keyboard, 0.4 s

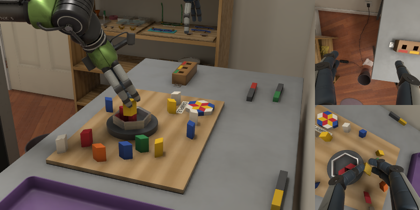R -61 366 806, 52 84 -13, 16 -25 -96, 11, tips 0 -15 145, 12 11 146, -12 15 147. L 130 344 1429, 10 99 4, -34 7 -94, 126, tips 0 75 145, 12 -74 147, -12 -74 147. Camera 491, 0 43 90, 100 0 0

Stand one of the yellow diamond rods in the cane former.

R> a15 f7 w33 q14 x11 thumb 0 2 0 middle 0 -1 0
